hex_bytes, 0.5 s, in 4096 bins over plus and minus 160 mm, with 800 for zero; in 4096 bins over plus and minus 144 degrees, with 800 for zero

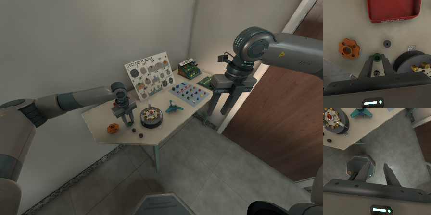R 237 340 318, 0 100 0, 100 0 6, 50. L -211 572 435, 0 100 -1, 72 1 69, 33. Base. Camera 1348, 0 70 71, 100 0 0

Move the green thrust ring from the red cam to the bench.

8008008008008008009C17FB803817800800800A4F800800800
